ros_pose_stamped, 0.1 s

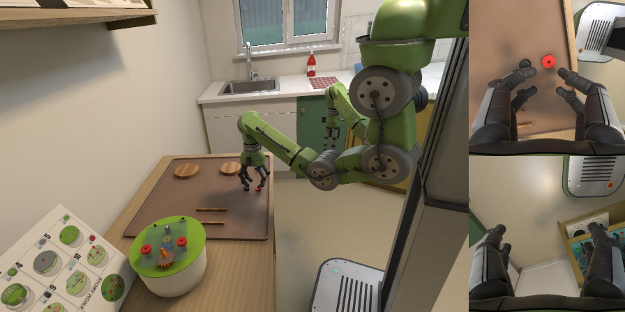R 252 -385 34, 0 0 -100, 0 100 0, 126, tips 18 -74 147, 18 74 147, -18 74 147, -18 -74 147. L 466 89 60, 0 2 -100, -100 -6 0, 33, tips 18 24 147, 18 -24 147, -18 -24 147, -18 24 147. Base. Camera 101 812 647, 45 -74 -49, -88 -46 -12
right_pose: {position: {x: 0.2515, y: -0.3855, z: 0.0343}, orientation: {x: 0.000, y: -1.000, z: 0.000, w: 0.001}}
right_gripper: {position: 0.1261}
right_thumb: {thumb_x: 0.0184, thumb_y: -0.0739, thumb_z: 0.1467}
right_index: {index_x: 0.0184, index_y: 0.0737, index_z: 0.1467}
right_middle: {middle_x: -0.0184, middle_y: 0.0737, middle_z: 0.1467}
right_ring: {ring_x: -0.0184, ring_y: -0.0737, ring_z: 0.1467}
left_pose: {position: {x: 0.4664, y: 0.0885, z: 0.0599}, orientation: {x: -0.727, y: 0.686, z: 0.010, w: 0.007}}
left_gripper: {position: 0.0326}
left_thumb: {thumb_x: 0.0184, thumb_y: 0.0243, thumb_z: 0.1466}
left_index: {index_x: 0.0184, index_y: -0.0243, index_z: 0.1467}
left_middle: {middle_x: -0.0184, middle_y: -0.0243, middle_z: 0.1468}
left_ring: {ring_x: -0.0184, ring_y: 0.0242, ring_z: 0.1467}
base: {forward: 0.0000, left: 0.0000, turn_left: 0.000}

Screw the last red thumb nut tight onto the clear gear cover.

right_pose: {position: {x: 0.2513, y: -0.3854, z: 0.0344}, orientation: {x: 0.000, y: -1.000, z: 0.000, w: 0.001}}
right_index: {index_x: 0.0184, index_y: 0.0736, index_z: 0.1467}
right_middle: {middle_x: -0.0184, middle_y: 0.0736, middle_z: 0.1467}
right_ring: {ring_x: -0.0184, ring_y: -0.0736, ring_z: 0.1467}
left_pose: {position: {x: 0.4633, y: 0.0822, z: 0.0494}, orientation: {x: -0.727, y: 0.686, z: 0.010, w: 0.007}}
left_gripper: {position: 0.0323}
left_thumb: {thumb_x: 0.0186, thumb_y: 0.0241, thumb_z: 0.1469}
left_index: {index_x: 0.0184, index_y: -0.0250, index_z: 0.1468}
left_middle: {middle_x: -0.0184, middle_y: -0.0242, middle_z: 0.1470}
left_ring: {ring_x: -0.0184, ring_y: 0.0244, ring_z: 0.1470}
base: {forward: 0.0001, left: -0.0001, turn_left: 0.000}
